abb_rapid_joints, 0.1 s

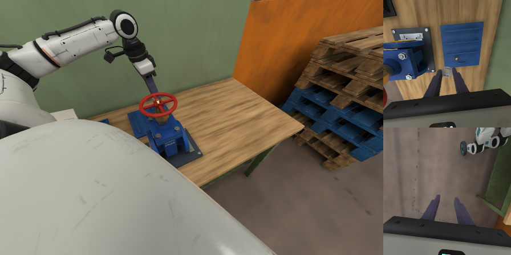R joints -8 125 1 71 126 -93 9, 382 -588 1128, 0 0 -100, 40 92 0, 45. L joints 114 90 -102 105 93 -92 -2, 396 486 989, 15 -3 -99, 29 96 1, 33. Torso joints 359. Base. Head 40 49. Camera 130 50 1325, 50 43 -75, 64 -76 0
T_ROB_R: MoveAbsJ [-8.5,125.4,0.6,70.9,125.9,-93.0,8.5], vmax, fine, tool0;
T_ROB_R: g_MoveTo 45.4;
T_ROB_L: MoveAbsJ [113.9,90.2,-102.5,104.8,92.6,-92.3,-2.3], vmax, fine, tool0;
T_ROB_L: g_MoveTo 33.0;
Set_torso [358.5];
Set_base [0.0,0.0,0.0];
Set_head [40.1,48.7];

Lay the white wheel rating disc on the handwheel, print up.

T_ROB_L: MoveAbsJ [116.2,85.2,-98.1,104.8,95.9,-100.0,3.2], vmax, fine, tool0;
T_ROB_L: g_MoveTo 31.9;
